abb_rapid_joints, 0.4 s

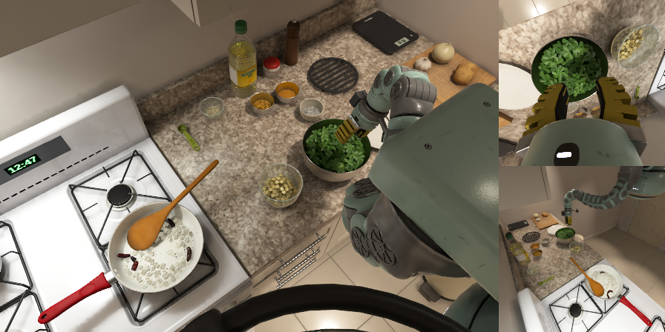R joints 16 15 30 14 59 -38 -32, 554 -281 190, 18 20 -96, 12 97 22, 42. Torso joints 839. Camera 225 259 935, 46 -30 -84, -58 -81 -2
MoveAbsJ [16.0,14.6,29.6,14.3,59.2,-37.5,-31.7], vmax, fine, tool0;
g_MoveTo 41.8;
Set_torso [838.8];

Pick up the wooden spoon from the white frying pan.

MoveAbsJ [13.9,12.2,25.1,14.3,67.2,-32.6,-18.7], vmax, fine, tool0;
g_MoveTo 34.6;
